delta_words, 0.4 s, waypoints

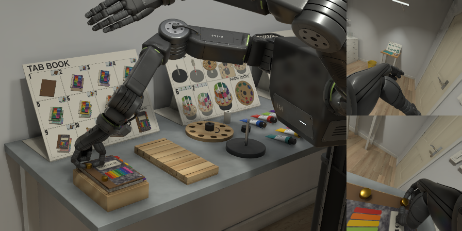R -197 582 1142, 1 100 1, -97 1 -23, 9, tips 13 23 90, 15 53 91, 5 36 59, -8 34 53, -18 33 48. L -134 153 988, -79 53 32, 38 0 93, 81, tips 13 10 103, 18 -89 104, 3 -90 105, -11 -90 102, -24 -88 86. Base. Camera 643, 2 35 94, 100 -4 0

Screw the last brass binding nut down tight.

R left 3 near 1 tipnear 1 ccw 30 tipleft 1 close 2t501503500i499502500m500500504r500500503l500500502 L right 0 B500500500
